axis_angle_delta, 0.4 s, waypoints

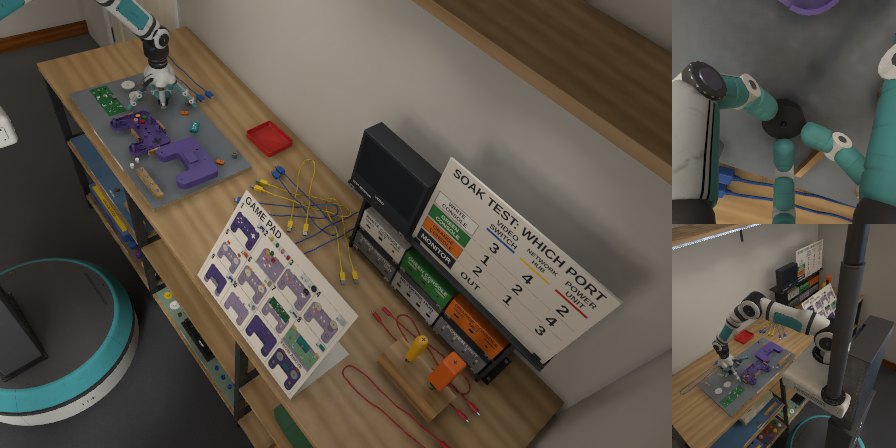R 655 179 833, 0 0 -100, 44 90 0, 28, tips 0 -22 133, 107 -35 134, 13 18 133, -13 18 133, -103 -34 137. Base. Camera 40 -1109 1983, 51 37 -78, 73 -66 17

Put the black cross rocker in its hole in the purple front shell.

position: -0.1 0.0 2.3; gripper: 1.3; thumb: 0.0 0.3 -0.1; index: 0.1 0.0 0.0; middle: -0.2 -0.2 -0.1; ring: 0.2 -0.2 -0.1; little: 0.1 0.0 0.1
